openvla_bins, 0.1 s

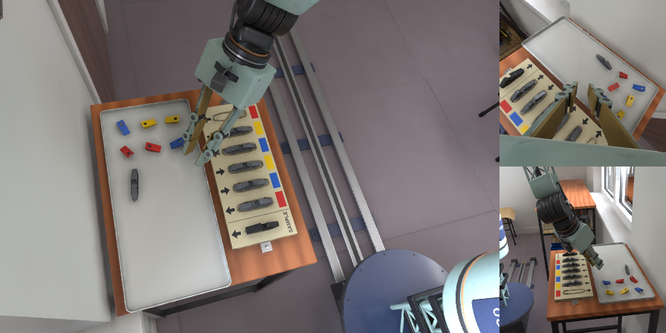R -115 -36 803, -44 70 56, -77 -61 17, 28. Base. Camera 805, 13 -40 -91

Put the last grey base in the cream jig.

111 134 123 136 119 105 41 128 128 128
